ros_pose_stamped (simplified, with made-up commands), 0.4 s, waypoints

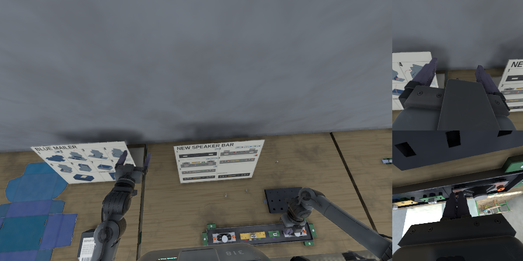R -33 -477 39, -62 0 -78, 0 -100 0, 8. L 371 252 312, 89 -6 -46, -15 -98 -15, 94. Base. Head -4 68. Camera 217 -4 945, 38 -3 -93, -7 -100 0
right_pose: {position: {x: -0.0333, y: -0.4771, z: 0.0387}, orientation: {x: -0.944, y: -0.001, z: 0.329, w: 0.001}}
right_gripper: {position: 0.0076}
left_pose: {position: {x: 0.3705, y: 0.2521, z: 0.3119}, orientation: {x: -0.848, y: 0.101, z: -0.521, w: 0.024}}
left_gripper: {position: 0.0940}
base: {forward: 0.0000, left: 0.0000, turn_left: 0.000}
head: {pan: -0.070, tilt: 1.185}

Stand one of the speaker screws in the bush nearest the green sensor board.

right_pose: {position: {x: -0.0334, y: -0.4776, z: 0.0356}, orientation: {x: -0.944, y: -0.001, z: 0.329, w: 0.001}}
right_gripper: {position: 0.0003}
left_pose: {position: {x: 0.3705, y: 0.2520, z: 0.3119}, orientation: {x: -0.849, y: 0.101, z: -0.519, w: 0.024}}
base: {forward: -0.0002, left: 0.0000, turn_left: 0.000}
